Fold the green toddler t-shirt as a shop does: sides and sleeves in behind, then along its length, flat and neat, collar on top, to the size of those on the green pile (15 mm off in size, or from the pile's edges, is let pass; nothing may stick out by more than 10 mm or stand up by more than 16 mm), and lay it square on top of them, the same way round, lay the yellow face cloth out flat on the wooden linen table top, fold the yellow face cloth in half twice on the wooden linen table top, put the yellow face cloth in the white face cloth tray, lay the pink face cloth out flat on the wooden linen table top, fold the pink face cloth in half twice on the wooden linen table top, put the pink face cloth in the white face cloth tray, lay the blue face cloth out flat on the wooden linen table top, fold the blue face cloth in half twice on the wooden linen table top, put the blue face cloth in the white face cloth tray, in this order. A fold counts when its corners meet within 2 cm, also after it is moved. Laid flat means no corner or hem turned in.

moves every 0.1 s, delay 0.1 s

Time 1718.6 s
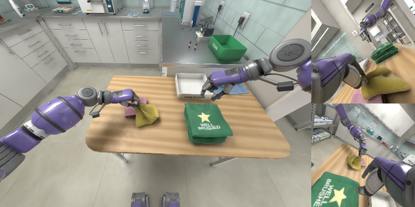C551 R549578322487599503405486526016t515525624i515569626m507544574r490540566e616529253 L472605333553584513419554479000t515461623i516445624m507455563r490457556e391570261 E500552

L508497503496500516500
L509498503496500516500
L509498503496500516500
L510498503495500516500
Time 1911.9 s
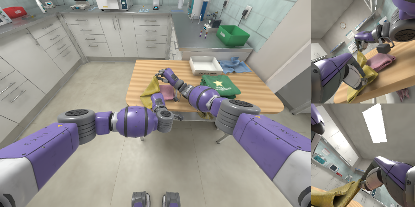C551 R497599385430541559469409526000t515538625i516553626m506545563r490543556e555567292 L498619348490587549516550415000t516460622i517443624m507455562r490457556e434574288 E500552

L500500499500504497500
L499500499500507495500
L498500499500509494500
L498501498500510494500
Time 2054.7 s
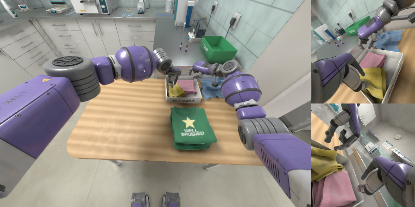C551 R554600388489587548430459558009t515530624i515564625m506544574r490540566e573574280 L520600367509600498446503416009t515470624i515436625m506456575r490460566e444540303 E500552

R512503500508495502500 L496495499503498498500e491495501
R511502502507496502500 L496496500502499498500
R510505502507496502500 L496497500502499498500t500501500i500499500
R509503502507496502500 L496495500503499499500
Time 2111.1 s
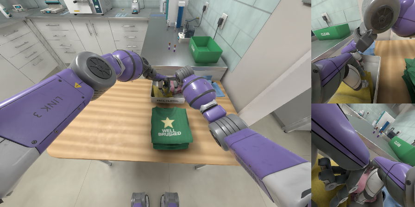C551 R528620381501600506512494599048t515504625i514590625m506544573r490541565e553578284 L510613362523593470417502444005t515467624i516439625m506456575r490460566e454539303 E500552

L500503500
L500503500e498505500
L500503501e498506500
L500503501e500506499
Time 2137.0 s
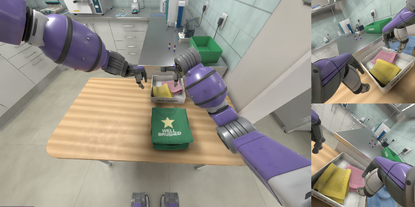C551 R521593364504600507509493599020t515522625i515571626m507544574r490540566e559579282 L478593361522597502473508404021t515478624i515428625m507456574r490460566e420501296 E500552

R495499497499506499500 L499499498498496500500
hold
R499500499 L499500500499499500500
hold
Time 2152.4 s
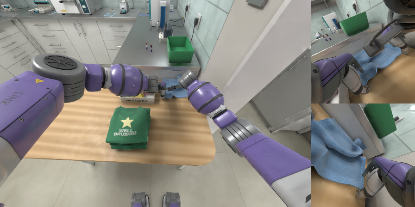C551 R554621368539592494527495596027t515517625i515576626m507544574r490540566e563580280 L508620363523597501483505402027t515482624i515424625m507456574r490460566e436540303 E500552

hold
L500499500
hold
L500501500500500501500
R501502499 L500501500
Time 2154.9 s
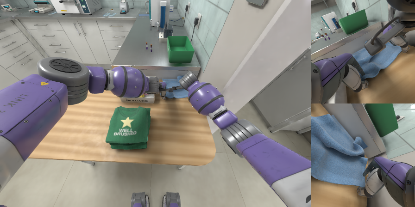C551 R556622369539592494527495596023t514523624i514578626m507544574r490540566e563580280 L509622364523597501483505402007t515468623i516438624m507456567r490459560e438542303 E500552

Rt502498501i501497500 Lr500500502
Rt501501500i501495499 L500502500500500500500t500504501i500496501m500500502r500501502
R500504500t502508499i502490498m500500498r500500498 L500502501t500507501i499494501m500500502r500501503
Rt502515497i502484497m500500497r500500497 Lt500509501i499493501m500500502r500501504
R501503501t503519496i502483497m500500497 Li499494501m500500502
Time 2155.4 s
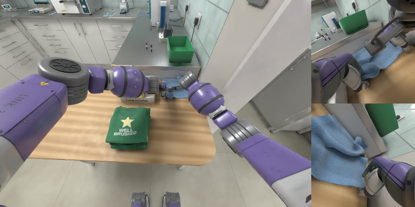C551 R556622369539592494527495596018t513524624i516571624m507544573r490540565e563580280 L509622364523597501483505402011t516471623i516433625m506456570r490460564e438542303 E500552

Rt503515496i501487497m500500497r500500497 Lt499508501i499495501m500500502
Rt501506499i500494499m500500497r500500497 Lt499505501i499498500m500500502
Rt500499502i500500501m500500497 Lt499505501m500500502
R501502500t500497502i500503501m500500497r500500497 L500503500
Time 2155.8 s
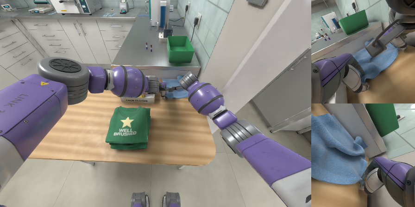C551 R556622369539592494527495596000t516539621i516558622m507544569r490540561e563580280 L509622364523597501483505402017t515475624i515430625m506456573r490460566e438542303 E500552

Rt500497502i499503502m500500497 Lt499502501
R501503500r500501498 Lt500496499i501505499r500500499
Rt500496502i499503502m499500500r500501500 Lt500491498i501510498m500500497r500500497
Rm500500501r500501501 Lt501488497i502513497
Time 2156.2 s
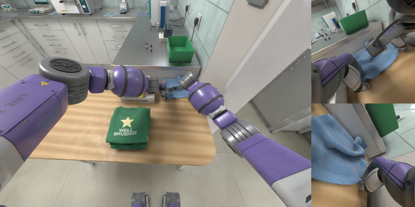C551 R556622369539592494527494596000t515538622i516559624m507544566r490541558e563580280 L509622364523597501483505402015t515474624i515432625m506457574r490460565e438542303 E500552

Rt500495501i500504501m500500502r500500503 Lt501485496i502514496m500500497r500500497
R501504500t500491502i500506501m500500502r500499505 L501502501m500500497r500500497
R501503500t500489502i499507501m500498505r500499506 Lt500500501i500499501m500500497
Rt500489502i499507501 Lt499506502i499494502m500500497r500500497
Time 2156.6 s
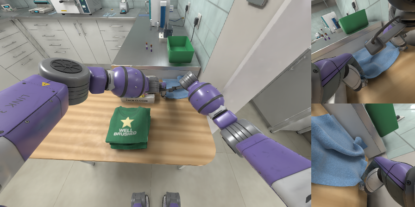C551 R556622370539592495527494596003t515535623i516562625m507544568r490541563e563580280 L509622364523597501483505402000t516462621i517443622m507456569r490460561e438542303 E500552

Rt500490501i499506501m500499504 L500502500i499495502m500500497r500499498
Rt501491501 Lt500503502i499497502m500499499
Rt502491501 Lt500502501r500499500
R500503500t502494501i499500500m500501501 Lt499503501i499498501m500500501r500499501
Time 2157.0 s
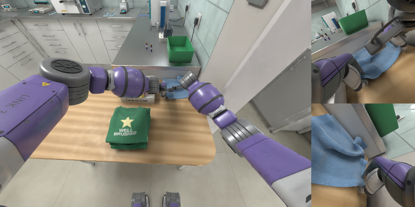C551 R556622370539592494527494596013t514527624i515568626m507542573r490540566e563580280 L509622364523597501483506402002t516465623i516440624m507456566r490459559e438542303 E500552

Rt502498501i500499500 L500503501t499504501i499497501m500500502r500500503
Rt502505500i501494499r500500499 Lt499506501i499495501m500499503r500501505
Rt502511498i502489497m500500498r500500497 Lt500507501i499494501m499499504r500501505
Rt503516496i503485496m500500497 Lt500505501i499496501m499499504r500501504
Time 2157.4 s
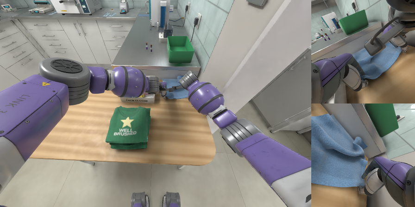C551 R556622370539592494527495596011t513528624i515565625m507543573r490540565e563580281 L509622365523597501483506402005t515467623i516439624m507455569r490460563e438542303 E500552

R501503501t503516495i502486495m500500497r500500497 L499503501i499497501m500500502
Rt502510497i501491497m500500497r500500497 Lt500500501i500500501m500501503r500500501
R500502501t501505499i500495499m500500497 L499503501t500495499i500504499m500501500r500499498
R500502501t500503500i500497500m500500497r500500497 Lt500492498i501507498m500500497r500500497
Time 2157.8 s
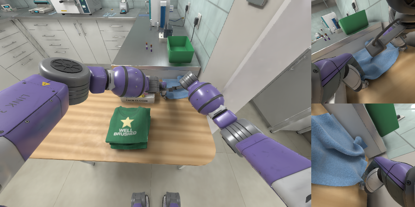C551 R556622370539592494527495596000t515538622i516556622m507543569r490540561e563580280 L509622365523597501483505402007t516468624i516438625m506456573r490460566e438542303 E500552

R501503501t500502500i500499500m500500497 Lt500494499i500505499m500500497r500500497
R501503500t500501500i500499500m500500497r500501497 L500502500m500500497r500500497
R501503500t501500501i500501501m500501498 Lt501494498i501506498m500500497r500500497
Rt501501500i500500501r500501500 L500502501t501490497i502509497m500500497r500500497
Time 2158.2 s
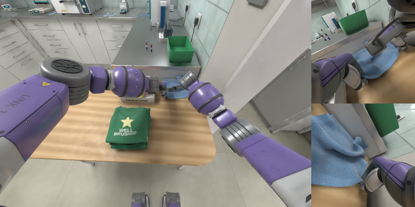C551 R556622370539592494527494596000t515538622i516556623m507543566r490541558e562579281 L509622365523597501483506402000t515463623i516442624m506456569r490460562e438542303 E500552

R501503501t501505499i501495499r500501500 L500503501i502510497m500500497r500500497
R501503501t501506498m500501499 Lt501490497i501509497m500500497r500499497
Rt501504499i501497499r500501499 Lt501491497m500500497
Rt501505499i501496499 L501503501t501489496i501510496r500499498
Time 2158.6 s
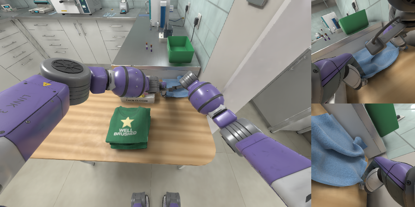C551 R556622370539592494527494596000t515538623i517555624m507545564r490542557e562579281 L509622365523597501483506402000t516461622i516444624m506456565r490459558e439542303 E500552

Rt501509497i501492497 Lt501487496i502512496m500499498r500499499
R500503501t501512496i501489496m500500499 L500502501r500499499
R501503502t502514495i502487495r500500499 Lr500499499
Rt502514495 L500503502t501486495i502513495
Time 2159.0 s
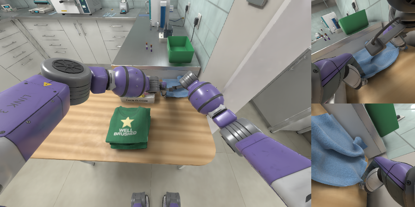C551 R556622371539592494527495596000t515538623i516555624m507545563r490543557e562579281 L509622365523597501483505402000t516461623i516444624m506455563r490458556e439542303 E500552

hold
R501503502 L500502502
Rt502515495i502487495
L500503502
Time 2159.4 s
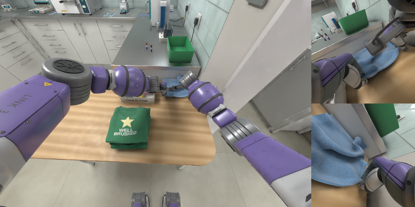C551 R556622371539592494527495596000t515538623i517555624m507545563r490543556e562579281 L509622366523597501483505402000t516461623i516444624m506455563r490457556e439542303 E500552

hold
R500502501
hold
R500503501t502515494i503486494 L500502501
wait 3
R499499500 L499498500
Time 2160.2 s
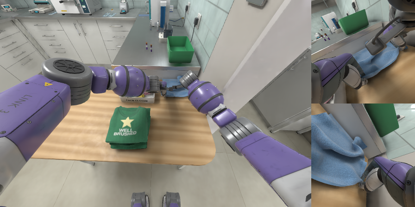C551 R557622371539592494527494596000t516539623i518555624m507545563r490543556e562579281 L510622366523597501483505402000t516461623i516444624m506455563r490457556e439542303 E500552

R498495499 L499494500
R497491499500499501500 L498490500t501485495i502514495
R496487499t500510497i500491497m500500499 L498487500t501491497i502509497r500499500
R497484499500499501500t500505499i499496499 L498484500t501495499i501504499
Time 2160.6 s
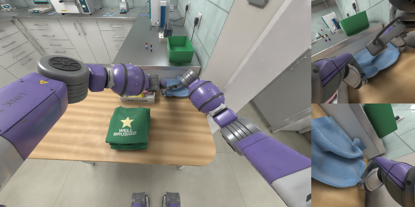C551 R556619370538592494527495596000t516539623i518555624m507545563r490543556e562579281 L509619366523597501483505402000t515461623i516444624m506455563r490457556e438541303 E500552

R497483499 L499483499i501505498
R498481500501499501500t500506498i500495498 L498481500
R497479500501498502500i501494498 L497480500501500500500t500494498e494484501
R498477499502498502500t501507498 L497478501
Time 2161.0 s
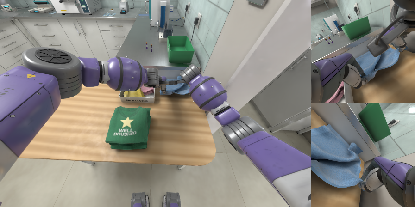C551 R554611370537593496525494597000t515538624i516556625m507545562r490543556e564578281 L508611365523597502483506402000t515461623i516443625m506455563r490456556e435535303 E500552

R498476500503498503500 L497475502502500500500
R499475499503498503500 L497475502502500500500
R499472500503498504500 L497472502503500500500
R499470500503497504500 L497470503503500500500e493481499
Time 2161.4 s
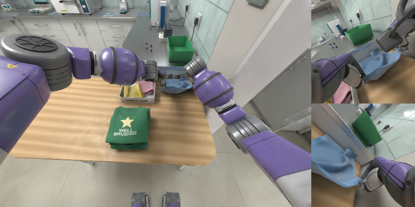C551 R554602370533594501523491597000t515538624i517556625m507545562r490543556e566577281 L507602366523597504483508402000t515461623i516443625m506455563r490456556e432530303 E500552

R498470500503497504500 L497470503503500500500e493480498
R498467500504497503500 L496469503502500500500e494479498
R498468499504498503500 L496469502503500500500
R499468499505497504500 L495468501504500500500
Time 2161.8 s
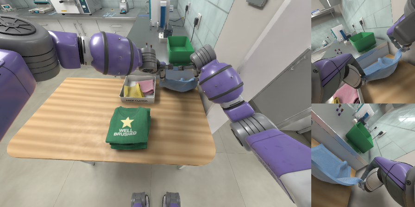C551 R552588370528596508519487597000t515539624i517556625m507545562r490543556e569574283 L505588368523597509483513402000t515461623i516443625m506455563r490456556e428521302 E500552

R498467498507496505500e510494500 L495466499506500500500
R497466496508496504500 L494466497507500499500
R496466494508496504500 L493466495508500499500
R495466492508496504500 L492466494508500499500e484483492
